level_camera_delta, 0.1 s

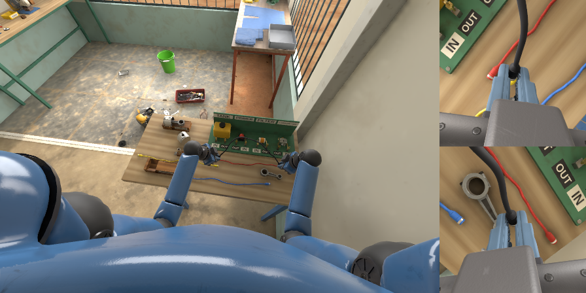R 321 788 364, -14 94 30, 58 -17 80, 12. L -16 780 406, 42 86 28, 35 13 -93, 12. Base. Camera 888, 0 85 52, 100 0 0

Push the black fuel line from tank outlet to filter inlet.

R485501527510510511489 L507502525505489490488 B500500500
